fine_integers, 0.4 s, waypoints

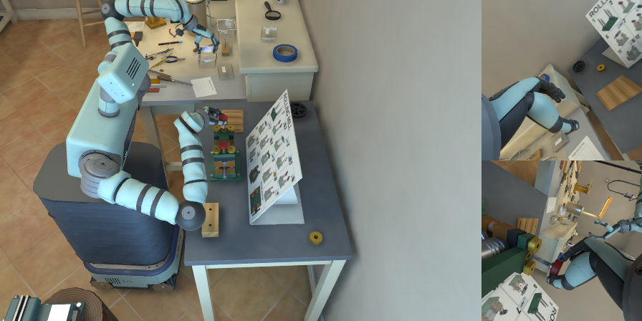R 482 81 214, 80 33 -51, -37 93 3, 17, tips 14 18 105, 13 58 105, 5 38 53. L 397 393 293, 0 1 -100, -98 -18 0, 48, tips 13 -9 104, 17 -69 106, 4 -70 105. Base. Camera 585 -910 1113, -3 66 -75, 100 4 0
48195,8050,21386,-3841,20763,2564,1695,1402,1814,10454,1328,5764,10528,547,3774,5275,39664,39263,29311,-24098,20129,107,4838,1265,-859,10436,1728,-6935,10564,367,-6980,10520,0,0,0

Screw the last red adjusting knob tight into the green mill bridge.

48093,8118,21111,-4009,20379,2224,154,1543,3715,9952,1569,3926,9948,547,3776,5266,39656,39266,29312,-24096,20127,122,4848,1276,-867,10438,1731,-6939,10562,370,-6991,10520,-3,-2,4
